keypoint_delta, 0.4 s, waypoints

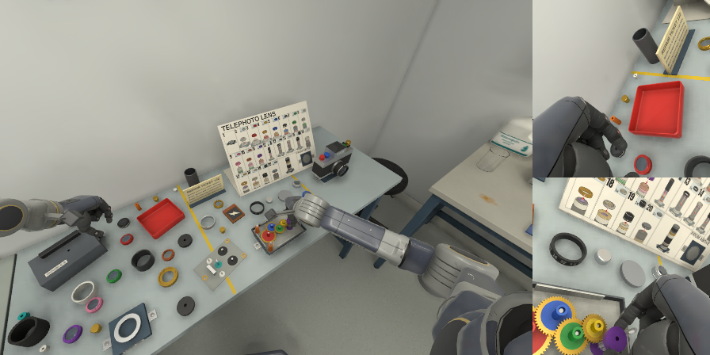R 86 643 429, 0 100 0, -12 0 99, 11, tips 15 27 124, 15 62 125, 6 45 63, -10 43 56, -22 42 51. L -445 511 321, 0 100 0, -6 0 -100, 14, tips 15 -26 124, 15 -68 126, 7 -43 74, -10 -41 66, -22 -39 60. Base. Camera 702, 0 71 71, 100 0 0

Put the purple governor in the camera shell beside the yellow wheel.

R500511500499499511502499488t501513497i502487496m500500500r501500500l500500500 L500500500499501504499501495t500501500i500500500m500499499r500500500l500500500 B500500500
